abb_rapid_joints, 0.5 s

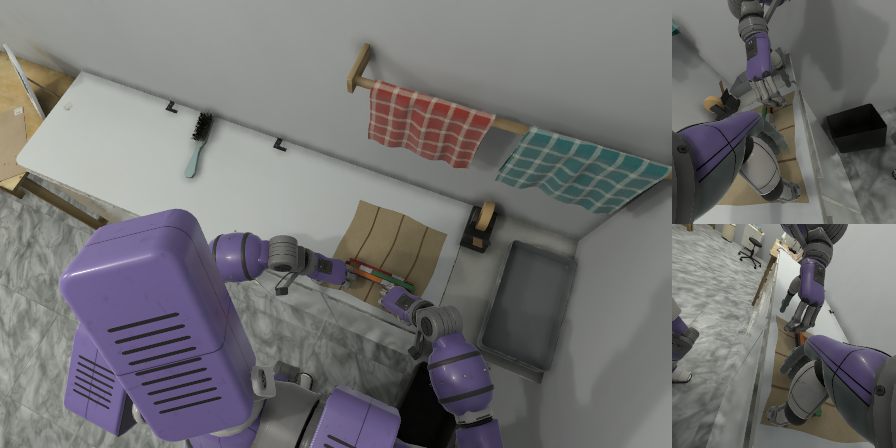R joints 22 52 -28 117 67 -60 -38, 341 -173 833, -1 -2 -100, 35 94 -2, 52, tips 15 13 124, 21 81 125, 4 80 126, -13 81 121. L joints 51 37 -65 114 50 -58 -10, 351 9 834, 0 3 -100, -29 96 3, 52, tips 15 -13 124, 21 -80 125, 3 -80 125, -13 -81 121. Torso joints 484. Base. Camera 144 -190 1965, 30 21 -93, 39 -92 -8
T_ROB_R: MoveAbsJ [21.9,52.3,-27.8,116.9,67.1,-59.7,-37.8], vmax, fine, tool0;
T_ROB_R: g_MoveTo 52.2;
T_ROB_R: Set_thumb [15.0,13.3,124.1];
T_ROB_R: Set_index [21.4,80.7,125.4];
T_ROB_R: Set_middle [3.7,80.3,125.5];
T_ROB_R: Set_ring [-12.8,80.8,121.3];
T_ROB_L: MoveAbsJ [50.9,37.3,-64.9,114.0,49.5,-57.9,-9.9], vmax, fine, tool0;
T_ROB_L: g_MoveTo 52.2;
T_ROB_L: Set_thumb [14.9,-13.1,124.3];
T_ROB_L: Set_index [21.2,-80.3,125.4];
T_ROB_L: Set_middle [3.5,-80.4,125.2];
T_ROB_L: Set_ring [-12.9,-80.5,121.4];
Set_torso [484.5];
Set_base [0.0,0.0,0.0];

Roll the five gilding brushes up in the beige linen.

T_ROB_R: MoveAbsJ [25.2,52.4,-29.9,114.6,72.7,-62.9,-46.9], vmax, fine, tool0;
T_ROB_R: g_MoveTo 52.4;
T_ROB_R: Set_thumb [15.2,13.3,124.1];
T_ROB_R: Set_index [21.4,80.8,125.4];
T_ROB_R: Set_ring [-12.8,80.9,121.3];
T_ROB_L: MoveAbsJ [53.8,37.9,-66.4,111.5,58.2,-57.2,-20.6], vmax, fine, tool0;
T_ROB_L: g_MoveTo 52.1;
T_ROB_L: Set_thumb [15.1,-13.4,124.3];
T_ROB_L: Set_index [21.2,-80.1,125.4];
T_ROB_L: Set_middle [3.6,-80.8,124.8];
T_ROB_L: Set_ring [-12.9,-80.6,121.4];
